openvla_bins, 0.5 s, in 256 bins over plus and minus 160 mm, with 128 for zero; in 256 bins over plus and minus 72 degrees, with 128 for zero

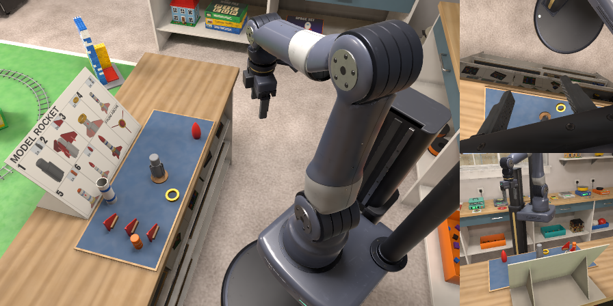R 80 -135 908, 1 61 79, 22 77 -60, 69. Base. Camera 970, 0 -61 -79

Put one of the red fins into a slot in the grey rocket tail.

48 197 120 128 166 177 105 128 128 128
